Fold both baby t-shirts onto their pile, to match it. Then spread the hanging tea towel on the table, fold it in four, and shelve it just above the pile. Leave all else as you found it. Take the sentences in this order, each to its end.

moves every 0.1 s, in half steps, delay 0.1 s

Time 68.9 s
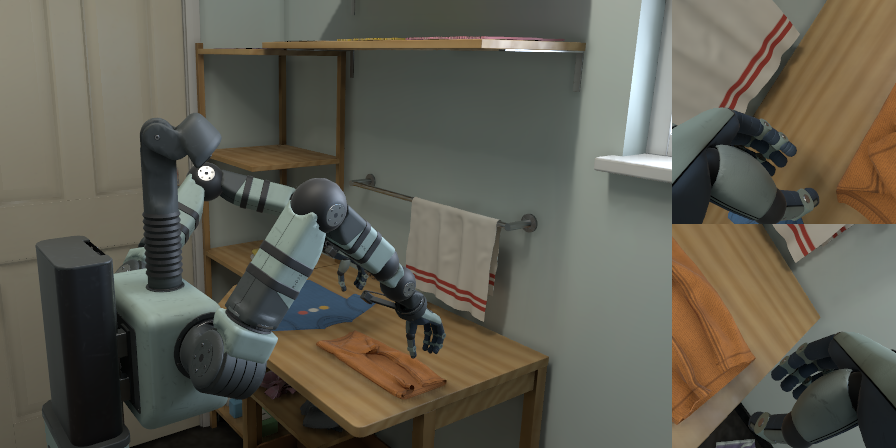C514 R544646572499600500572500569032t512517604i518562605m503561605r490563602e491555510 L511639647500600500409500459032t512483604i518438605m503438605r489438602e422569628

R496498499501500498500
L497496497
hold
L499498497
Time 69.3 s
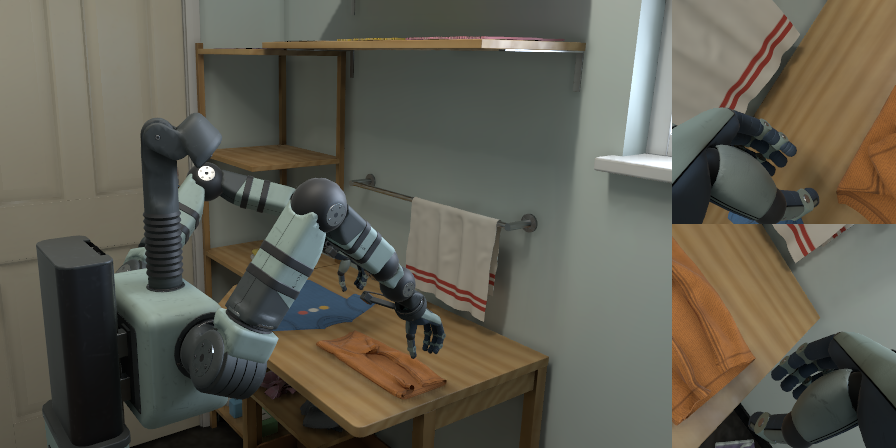C514 R544646572500600501572500569032t512517604i518562605m503561605r490563602e491555510 L511639647500600500409500459032t512483604i518438605m503438605r489438602e422569628

hold
L499498497
hold
B503503500
B513511500
B525521500
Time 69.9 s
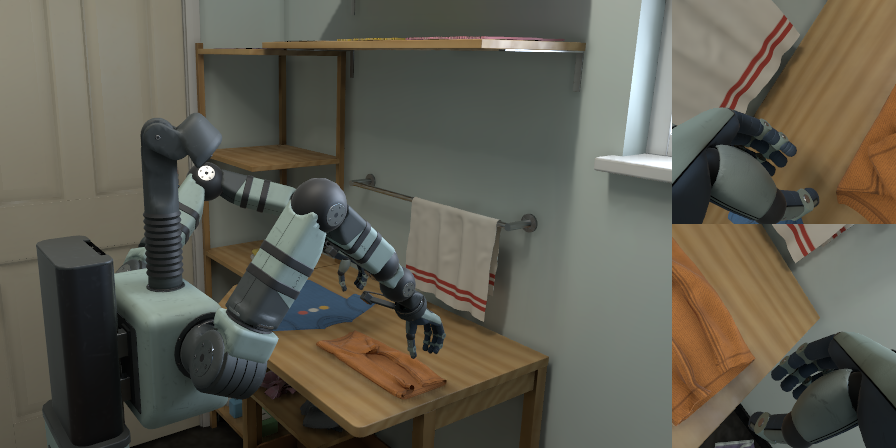C514 R544646572500600501572500569032t512517604i518562605m503561605r490563602e491555511 L512639647500600500409500459032t512483604i518438605m503438605r489438602e422568629

B535529500
B539533500
B537532500
B529525500
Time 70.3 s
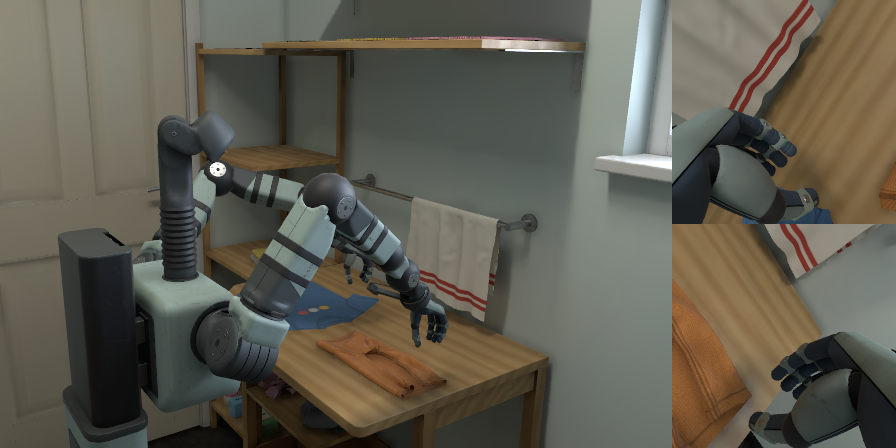C514 R548647586500600501572500569032t512517604i518562605m503561605r490563602e496555528 L516639661500600500409500459032t512483604i518438605m503438605r489438602e427569645

B517514500
hold
hold
hold
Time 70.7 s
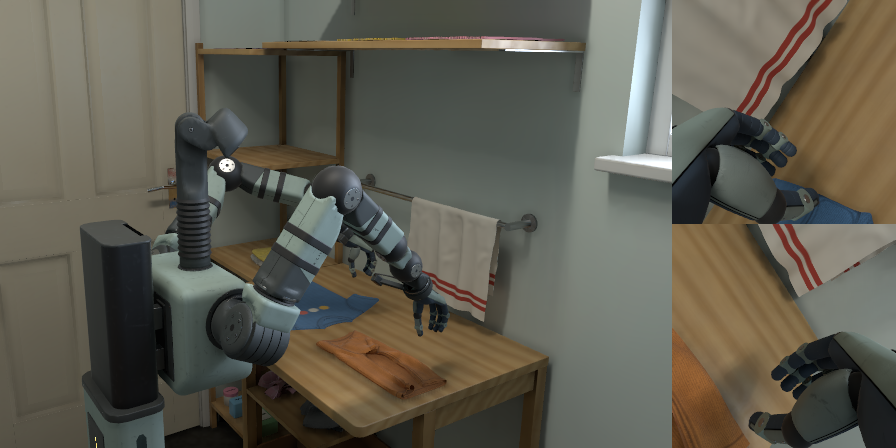C514 R551647600500600500572500569032t512517604i518562605m503561605r490563602e498555537 L519639675500600499409500459032t512483604i518438605m503438605r489438602e429568656

hold
hold
hold
hold
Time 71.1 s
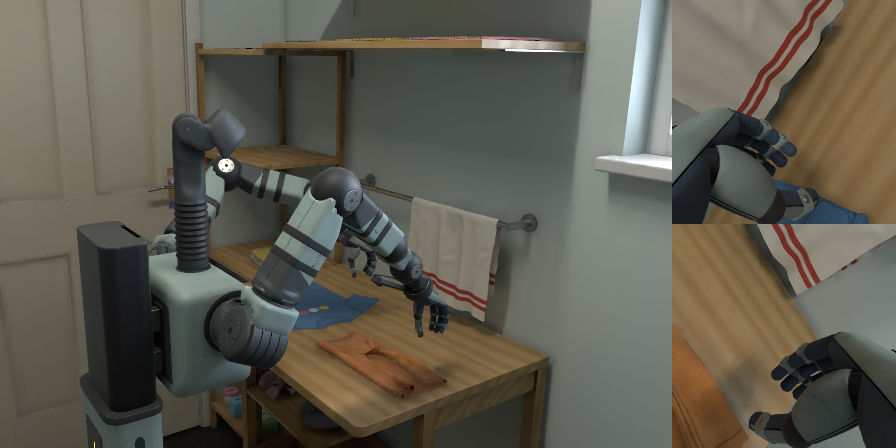C514 R551647599500600500572500569032t512517604i518562605m503561605r490563602e498555537 L519639674500600500409500459032t512483604i518438605m503438605r489438602e429569655

hold
hold
hold
R497500490500494500500r500499500 L505500485500506500500
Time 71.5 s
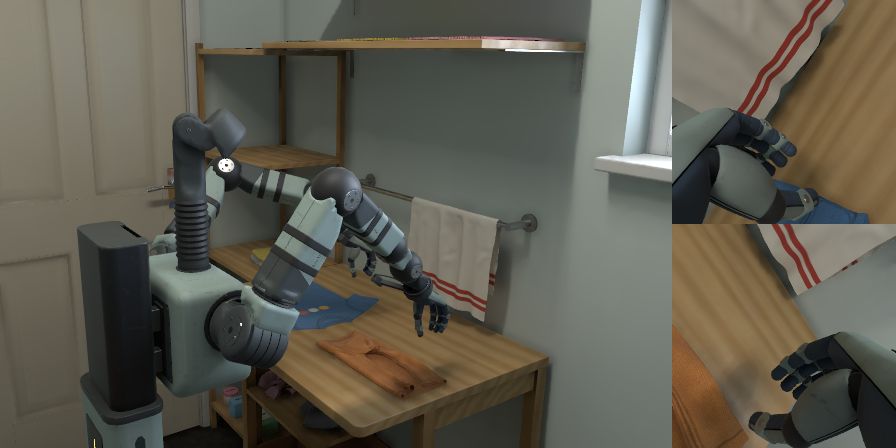C514 R551646599500600501572500569032t512517604i518562605m503561605r490563602e498555537 L519639674500600500409500459032t512483604i518438605m503438605r489438602e429568656

R491502482500486500500i500499500 L512500470500514500500i500501500m500501500
R489502475500482500500 L518498460500518500500
R488502473500482500500t500501500 L519498458500520500500i499500500r500501500
R488502473500480500500m500499500 L522500455500520500500t500499500i500501500
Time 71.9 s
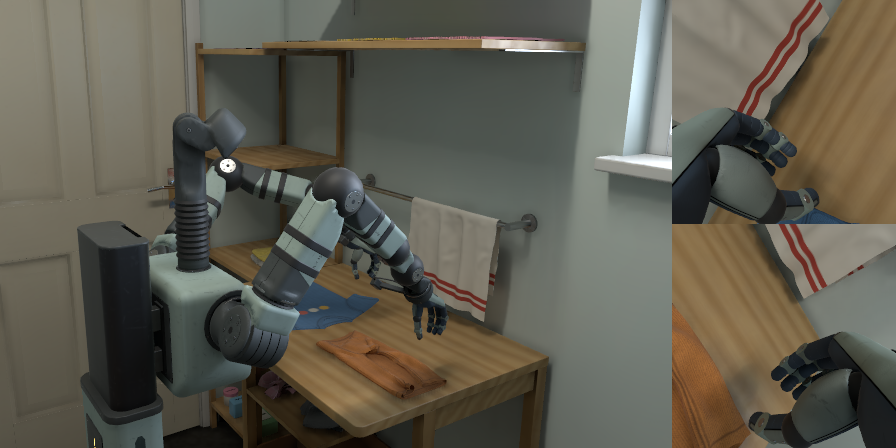C514 R550647596500600500566500575031t512517604i518561605m503561605r490562602e499555534 L521639669500600500406500466032t512483604i518439605m503439605r489438602e431568655

R486504472500476500500r500499500 L523502451500522500500
R487506470500474500500 L524504449500524500500t501496500i500502500m500501500
R487506470499474502500i500499500m500499500 L524504447500526500500t500499500i500501500
R487506470499474502500 L525504445500528500500t500496500i500502500m500502500
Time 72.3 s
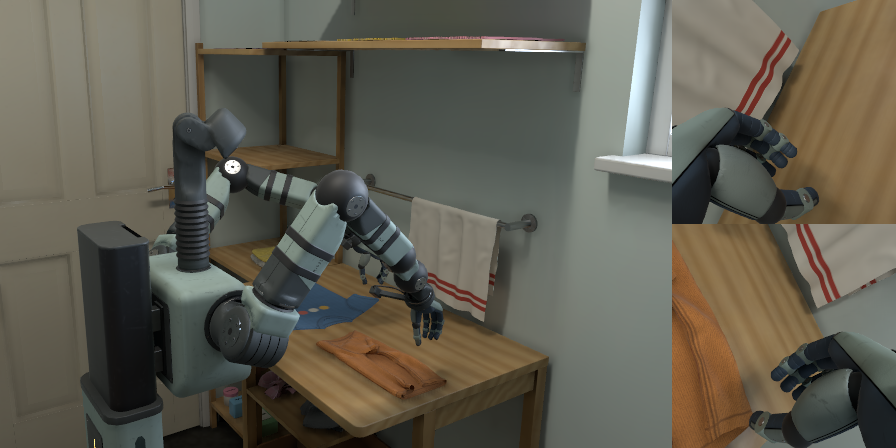C514 R548648591500600501553499585030t512518604i518561605m503561605r490561602e501555526 L526640659499600500402499482030t512482604i518440605m503439605r489439602e434569652

R485506470500472500500t500501500i500499500m500499500r500499500 L526506441501530498500t500501500i501500500m500501500r500501500
R485506470500470500500t500505500i500498500 L526508441499530497500i501500500
R486508472500470500500t500501500i500499500m500499500r500499500 L526508441498530499500t500501500i500500501r500501500
R488510475499468502500t500503500i500498500 L526508441500532500500i499500500
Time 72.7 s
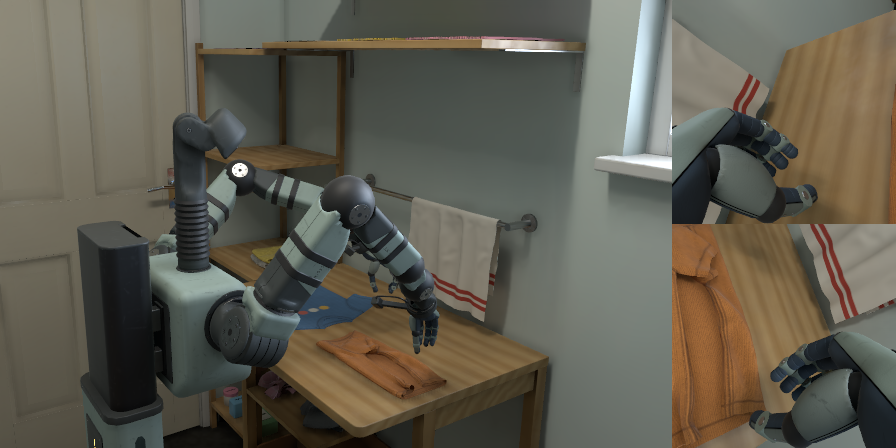C514 R545649584500600501534499594028t513519605i518560605m503560605r490560602e503556519 L532641647500600500400500503027t513480604i518441605m503441605r489440602e440570650

R487510476499468502500t500499500i500499500m500499500r500499500 L527510440500532500500t500499500i499501500m500501500r500501500
R489508477498468499500 L527512440500532500500
R488508481500468500500t500499500m500499500r500499500 L526512441500532500500t500499500i500501500r500501500
R488510485500466500500t500501500 L524512443498532499500t500496500i500503500m500501500r500501500
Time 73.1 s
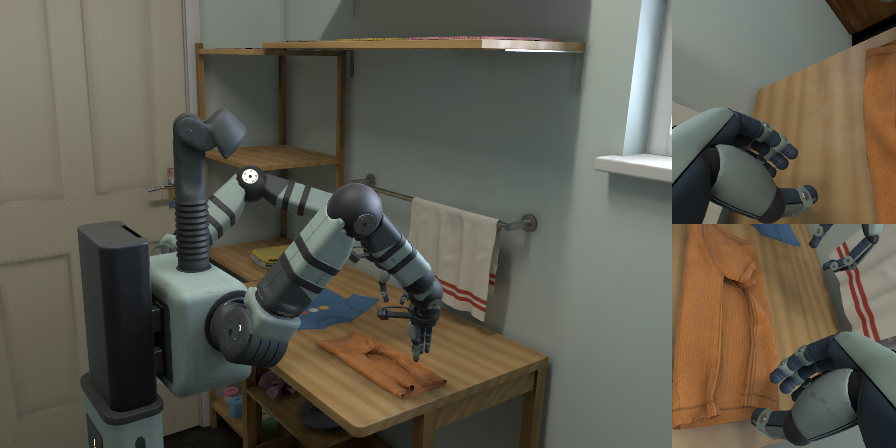C514 R543652579500600500511500599025t513520605i518558605m503559605r490559602e506558515 L538644634499600500404499527027t513480604i517441605m503441605r489441602e447574646

R491510489500466500500t500501500r500499500 L524512443498532499500t500499500i500501500
R492510491497472501500 L524512443501530498500
R493510496500476500500 L523514445501526498500
R492512497500482500500 L521516446500520500500
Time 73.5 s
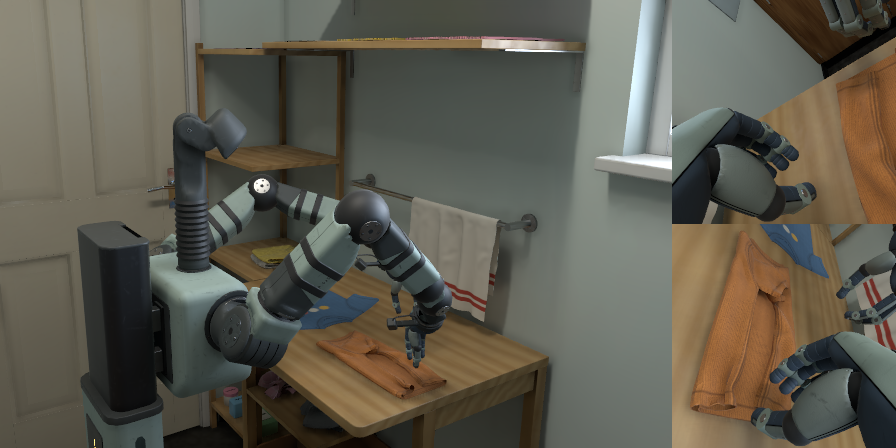C514 R542654576500600500487500599024t513521605i518558605m503558605r490558602e509561514 L544646622500600500412500548024t513479604i517443605m504442605r489442602e454578641

R492512497500486500500 L520518448498518499500
R492512497500488500500 L519520450498516499500
R492512497500490500500 L518520453500514500500
R494512500500490500500 L517522455500514500500
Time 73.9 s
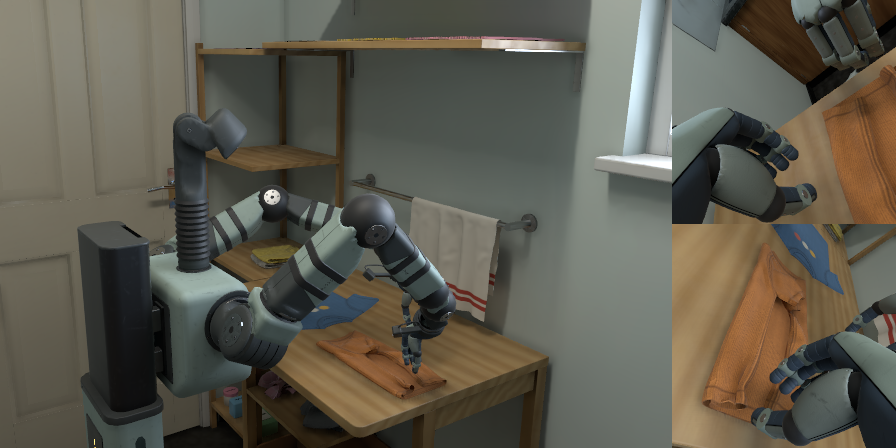C514 R541657576500600500476500597024t513521605i518558605m503558605r490558602e511563515 L549650610500600500420500560024t513479604i517443605m504442605r489442602e461584635

R494512500500490500500 L517524457500514500500
R496512501500490500500 L516524459501514498500
R496512501500490500500 L513524462501512498500
R494512500498490499500 L510524465500512500500
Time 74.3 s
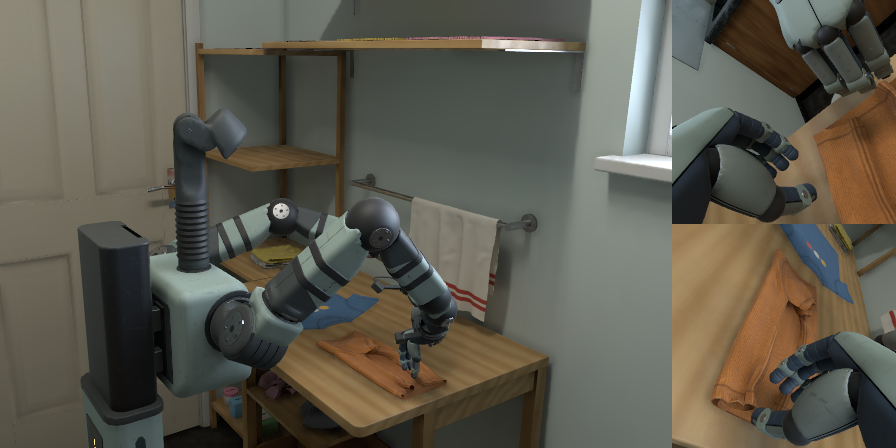C514 R540660575500600500469500595024t513521605i518558605m503558605r490558602e513564517 L553656601500600500427500568024t513479604i517443605m504442605r489442602e467590628

R493510502498492499500 L509522467500512500500
R495510502500492500500 L510520470498510499500
R496510501500492500500 L510520472498508499500
R497508501500494500500 L507518475500508500500
